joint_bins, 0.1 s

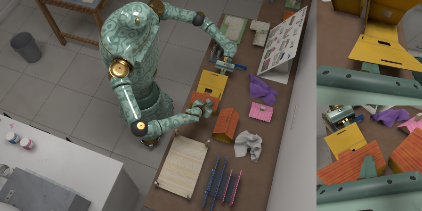R joints 78 49 -87 95 -73 34 -58, 558 -107 112, 29 79 -54, 94 -35 -1, 0. L joints 63 35 -66 71 -84 71 -96, 559 97 55, 0 -82 -58, -100 0 0, 0. Torso joints 293. Base. Camera 678 -882 1510, -25 41 -88, 92 38 -9

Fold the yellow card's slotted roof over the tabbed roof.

128 128 128 128 128 128 128 0 130 125 129 131 128 126 134 0 128 128 128 128
